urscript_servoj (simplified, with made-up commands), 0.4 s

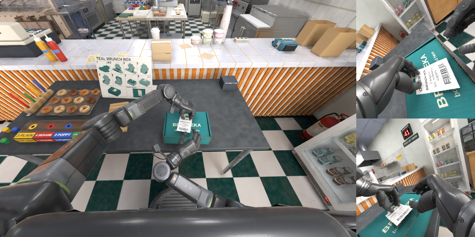R joints 5 -1 -60 97 -88 -104 138, 378 -64 152, 93 -18 -33, -3 -91 42, 27, tips 15 26 125, 21 68 126, 4 68 126, -13 69 121, -28 71 109. L joints 63 9 -69 61 87 -61 -48, 513 -64 104, 0 -3 -100, -4 100 -3, 19, tips 15 -30 124, 21 -64 125, 4 -64 125, -12 -65 122, -27 -67 109. Torso joints 370. Base. Head -1 51. Camera 67 -1 657, 62 -1 -78, -2 -100 0
right: servoj([0.0850, -0.0116, -1.0498, 1.6996, -1.5379, -1.8219, 2.4013])
right: rq_move(184)
right: set_thumb([0.015, 0.026, 0.125])
right: set_index([0.021, 0.068, 0.126])
right: set_middle([0.004, 0.068, 0.126])
right: set_ring([-0.013, 0.069, 0.121])
right: set_little([-0.028, 0.071, 0.109])
left: servoj([1.0946, 0.1568, -1.2064, 1.0595, 1.5108, -1.0699, -0.8420])
left: rq_move(203)
left: set_thumb([0.015, -0.030, 0.124])
left: set_index([0.021, -0.064, 0.125])
left: set_middle([0.004, -0.064, 0.125])
left: set_ring([-0.012, -0.065, 0.122])
left: set_little([-0.027, -0.067, 0.109])
set_torso([0.370])
set_base([0.000, 0.000, 0.0000])
set_head([-0.0212, 0.8935])

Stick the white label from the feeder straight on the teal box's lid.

right: servoj([0.0883, -0.0113, -1.0481, 1.6949, -1.5355, -1.8213, 2.4053])
right: rq_move(181)
right: set_thumb([0.015, 0.025, 0.125])
right: set_little([-0.027, 0.070, 0.109])
left: servoj([1.0862, 0.1573, -1.2059, 1.0551, 1.5128, -1.0645, -0.8509])
left: rq_move(202)
left: set_thumb([0.016, -0.029, 0.125])
left: set_middle([0.004, -0.064, 0.126])
set_base([0.000, 0.000, -0.0001])
set_head([-0.0191, 0.8933])
